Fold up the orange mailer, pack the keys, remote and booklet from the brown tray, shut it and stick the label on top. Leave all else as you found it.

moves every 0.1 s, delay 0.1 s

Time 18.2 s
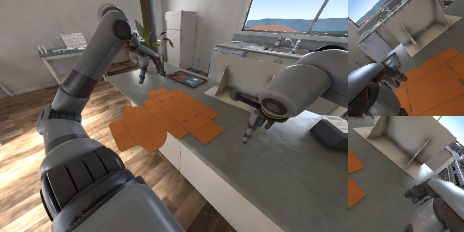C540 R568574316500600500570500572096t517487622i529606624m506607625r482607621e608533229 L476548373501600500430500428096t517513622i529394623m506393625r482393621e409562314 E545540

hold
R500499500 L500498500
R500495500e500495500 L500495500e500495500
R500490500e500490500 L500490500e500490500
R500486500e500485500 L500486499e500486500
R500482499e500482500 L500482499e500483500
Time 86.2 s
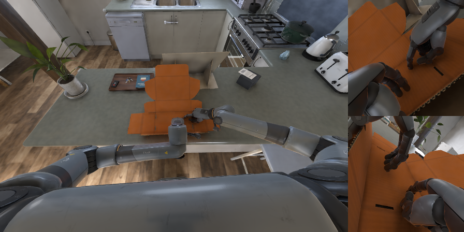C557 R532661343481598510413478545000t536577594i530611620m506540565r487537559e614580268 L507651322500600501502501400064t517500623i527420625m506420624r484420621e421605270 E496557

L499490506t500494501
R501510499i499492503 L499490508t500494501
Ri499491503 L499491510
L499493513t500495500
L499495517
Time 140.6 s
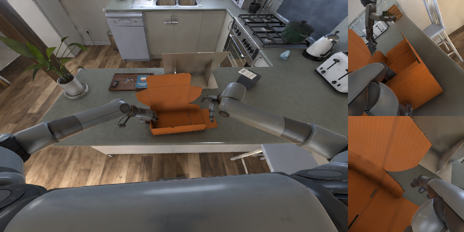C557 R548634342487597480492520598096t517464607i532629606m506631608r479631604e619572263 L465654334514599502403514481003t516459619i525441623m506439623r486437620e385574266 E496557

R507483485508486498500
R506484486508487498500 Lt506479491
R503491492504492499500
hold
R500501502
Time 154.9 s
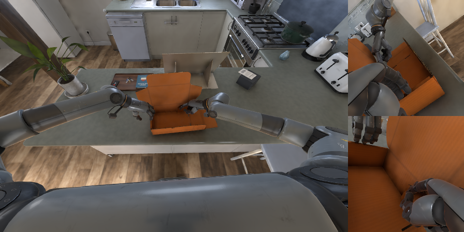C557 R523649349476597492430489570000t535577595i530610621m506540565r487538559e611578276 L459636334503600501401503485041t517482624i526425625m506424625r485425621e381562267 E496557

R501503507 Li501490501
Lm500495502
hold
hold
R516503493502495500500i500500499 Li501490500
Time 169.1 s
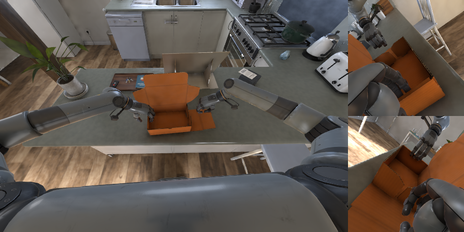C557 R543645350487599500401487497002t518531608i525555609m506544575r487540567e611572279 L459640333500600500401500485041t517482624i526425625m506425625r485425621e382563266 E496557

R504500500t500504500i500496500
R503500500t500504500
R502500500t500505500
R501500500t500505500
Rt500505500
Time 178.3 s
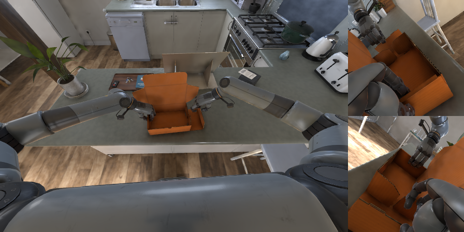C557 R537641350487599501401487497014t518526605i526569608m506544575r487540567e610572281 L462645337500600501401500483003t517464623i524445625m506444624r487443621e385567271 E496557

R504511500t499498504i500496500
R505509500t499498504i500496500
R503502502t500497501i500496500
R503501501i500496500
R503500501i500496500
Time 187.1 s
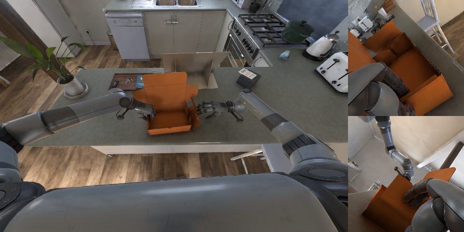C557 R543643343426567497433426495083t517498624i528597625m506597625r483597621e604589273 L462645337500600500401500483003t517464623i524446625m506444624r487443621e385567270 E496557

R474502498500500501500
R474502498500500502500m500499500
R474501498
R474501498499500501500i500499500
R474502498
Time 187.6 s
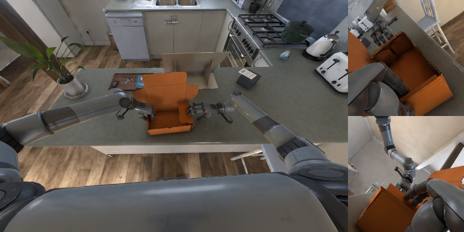C557 R528643341424565496435424496083t517497624i528597625m506597624r483597621e601593272 L462645337500600500401500483003t517464623i524446625m506444624r487443621e385567270 E496557

R475502498500500501500i500499500e495504502
R476502498e495503502
R485501499500500501500e496503501
Ri500499500
R499501501 Lt508463481
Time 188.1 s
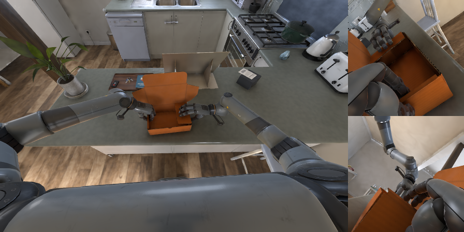C557 R518644340423563496437423496084t516497623i528597625m506597624r483597621e598595273 L462645337500600500401500483003t517464623i524446625m506444624r487443621e385567270 E496557

Ri500499500
R499501501500500498500m500497500r500497500
R497503501501500492500m500495500r500495500
R496506501501500486500t500502500m500499500r501494500
R496506501501501486500t500508501i500495501m500499500
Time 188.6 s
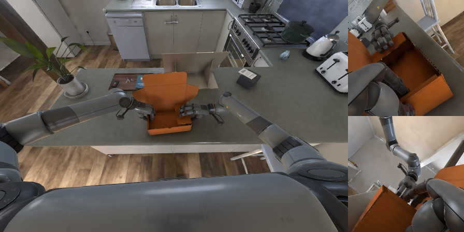C557 R517645340428569496431428495082t517497623i528596625m506594624r483593621e599594273 L462645337500600500401500483003t517465623i524446625m506444624r487443621e385567270 E496557

R498505501501501488500t500508501i500495501m500499501r500497500
R499505501500500489500t500507501i500495501r500499500
R499504501500500490500m500498500r500498500e506488507
R499504501500500491500r500498500
R499505501500500491500i500497500
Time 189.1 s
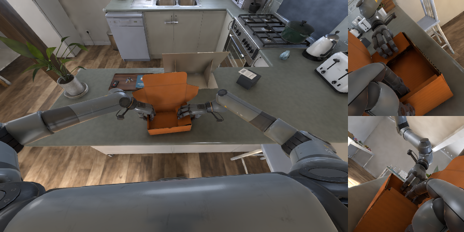C557 R517647340445583498417445495071t517505624i528591626m506593625r484590621e604588275 L462645337500600500401500483003t517465623i524446625m506444624r487443621e385567270 E496557

R500505501500500491500t500502500
R500504501501500491500m500499500
R501504501501500492500t500502500r500499500
R501503501500500493500i500498500m500498500
R501503502500500492500t500502500r500499500
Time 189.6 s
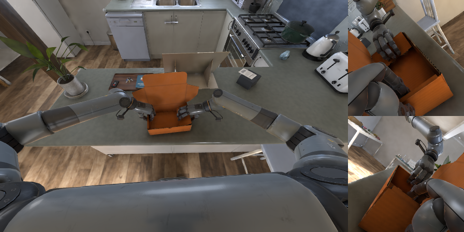C557 R517650340458591498409458495067t517507625i527590625m506592624r484589621e605584278 L462645337500600500401500483003t517465623i524446625m506444624r487443621e385567270 E496557

R501504501500500492500
R501504501501500492500i500498500m500499500r500499500
R501502501501500494500t500501500m500499500
Ri500498500r500499500
Rt500502500i500497500m500498500
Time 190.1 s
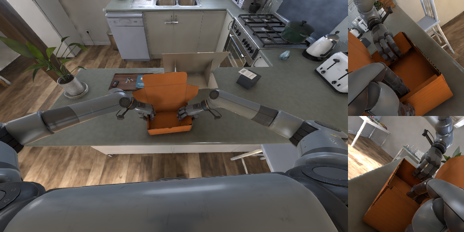C557 R518651340470595499405470494064t517509625i527589625m506590624r484588621e606580280 L462645337500600500401500483003t517465623i524446625m506444624r487443621e385567270 E496557

L500501501500500500500
Rt500502499r500499500
R500500501i500497500m500498500r500499500
R500500500t500502499i500496500m500498500r500499500
Rt500503500i500495500m500496500r500499500
Rt500503500i500494500m500496500r500499500
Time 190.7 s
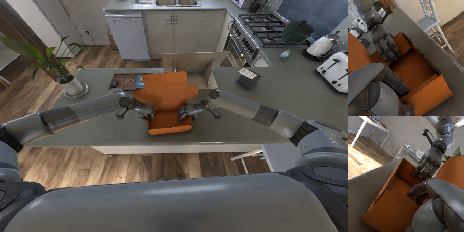C557 R518651340470595499405470494060t517511624i527587625m506588624r484588621e606580280 L462645337500600500401500483003t517464623i524445625m506444624r487443621e385567270 E496557

Rt500503500m500496500r500499500
R502501500499500496500t500503500i500495500m500496500r500499500 L499504500
R503502499499500493500t500503500i500495500m500496500r500499500 L498507500499498500500
R502502500500500493500t500503500i500495500m500496500r500499500
R502502501500500494500t500503499i500495499m500496499r500499500
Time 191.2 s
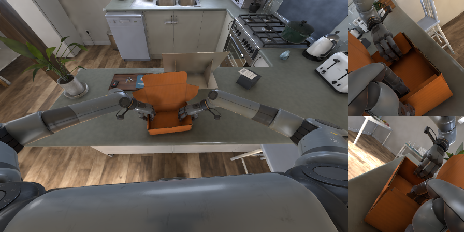C557 R519651340475597499403475494052t517516624i527583625m506584625r484586621e606578281 L462645337501600500402501483003t517464623i524445625m506444624r487443621e385567270 E496557

R502502501500500494500t500503499i500495499m500496499r500499500
R502502501500500494500t500503500i500495500m500496500r500499500
R502501501501500494500t500503500i500495500m500496500r500499500 Lt506463481r500506497
R502501501501500494500t500503500i500495500m500496500
R502501502500500494500t500504499i500494499m500495499r500499500
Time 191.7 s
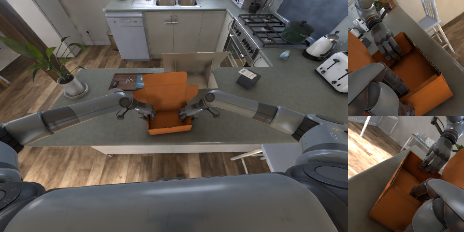C557 R520652340486599499401486494043t517520623i526578625m506580624r484585621e606576284 L462645337501600500402501482003t517464623i524445625m506444624r487443620e385567270 E496557

R503502502500500495500t500505499i499494499r500499500
R502502501500500497500t500505499i499493499m500495499r500498500
Rt500505499i499493499m500495499
Rt500505499i499492499m500494499r500498500
Rt500505499i499491499m500494499r500498500
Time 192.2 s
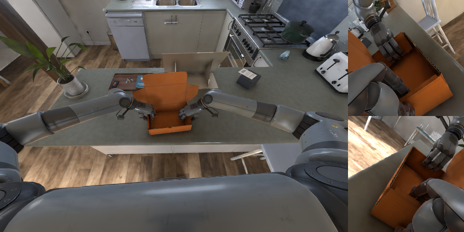C557 R521652340493600500400493495035t517526622i526576624m506578624r484583621e606575285 L462645337501600500402501482003t517464623i524445625m506444624r487443620e385567270 E496557

Rt500505500i499491499m500493500r500498500
Rt501505499i499490498m500493499r500498500
Rt501506499i499489498m500493499r500498500
Rt501508498i499489498m500492498r500498500
Rt501508498i499489498r500498500
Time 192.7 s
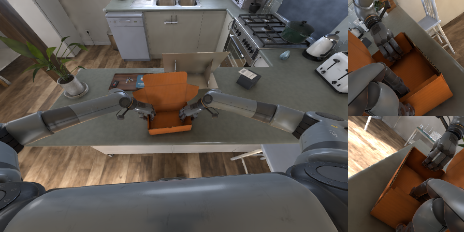C557 R521652340493600500400493494027t517531621i526573624m506575624r484581621e606575285 L462645337501600500402501482003t517464623i524445625m506444624r487443620e385567270 E496557

Rt501510497i499489498m500492498r500497500
Rt501511497i499488498m500492499
Rt501511497i499488498r500497500
Rt501512496i499487497m500492498r500497500
Rt502514496i499487497m500491498r500497500
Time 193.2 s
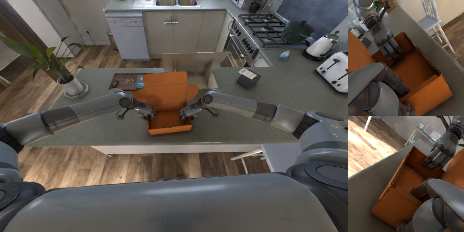C557 R521652340493600500400493495021t517534621i526570625m506572625r485577621e606575285 L462645337501600500402501482003t517464623i524445625m506444624r487443620e385567270 E496557

Rt502515495i499486496m500491497r500497500
Rt502515495i499486496m500491497r500497500
R501501502t502517494i499485496m500490497r500497499 Lt505473489i499518492m500506498r500504498
R501503504499500502500t502517494r500496499 Lt501492498i500505498m500502499r500501500
R502505506499500504500t502518493i499485495 Lt500501500i500499500m500499500r500499500
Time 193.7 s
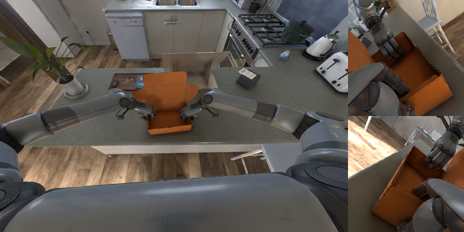C557 R521653340493600500400493495015t517536621i525567624m506569624r485572621e606575285 L462645337501600500402501482003t517464623i524445625m506444624r487443620e385567270 E496557

R502506507499499505500t502518493i499485495m500490497 L499504500t500501500i500499500m500499500r500499500
R502507507499499505500t502517493i499484495m500490497r500498500 L500501500t500501500i500498500m500498500r500498500
R501507503 L501499501t500502500i500498500m500497500r500497500
R500505500t503516494i499484495m500490497r500497500 L501496501t500505500i501492500m500494500r499493500
L501483500t501511499i501487499m500489500r499490500
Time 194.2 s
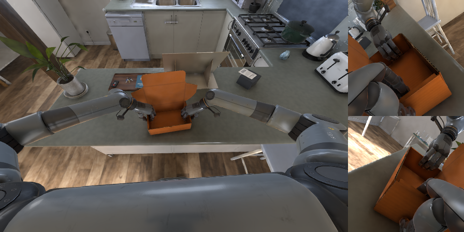C557 R522654342486599498401486494005t517542619i525562624m506565624r485569620e605577284 L462645337500600500402500482010t516468624i524442625m506441624r486441620e385567270 E496557

Rt503517493i499484495m500490497r500497500 L500470501t501513499i501486499m500487500r499487501
Rt503519492i499484494m500489496r500497500 L501465500500499501500t500508500i501491500r499491501
Rt503520491i499483493r500497500 L503467498500497501500
L510476494500491500500r500499500
Rt504522490i499482493m500489496r500496499 L516485490499486500500t500499500
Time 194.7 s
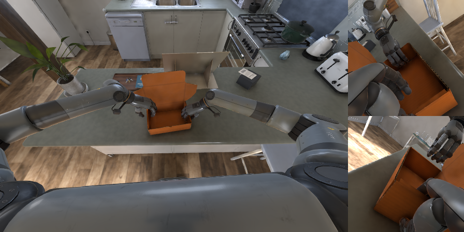C557 R522654343486599498401486494003t517542619i525561624m506563624r486567620e605577284 L462630336499600500402500479037t517480623i526427625m506427624r485427621e382561269 E496557

L518491488499484500500
Rt504523488i499481492m500488495r500496499 L518494488500484500500
L519495488500483500500
L519496487500483499500
L519496488500484499500e503514498
